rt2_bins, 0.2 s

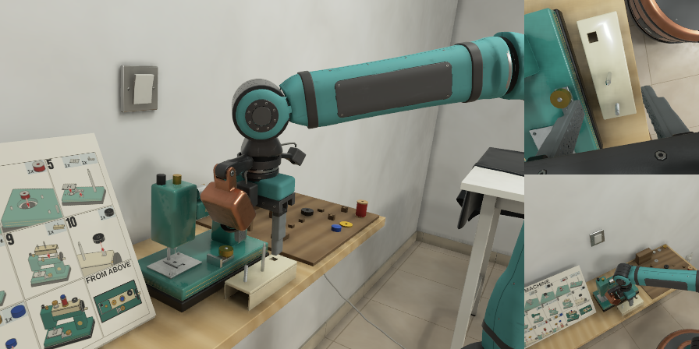R 412 313 101, 1 -10 -99, -100 -9 0, 66. Base. Camera -19 846 405, 61 -75 -27, -76 -65 7

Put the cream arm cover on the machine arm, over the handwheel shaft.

0 128 128 111 128 128 128 102 128 128 128
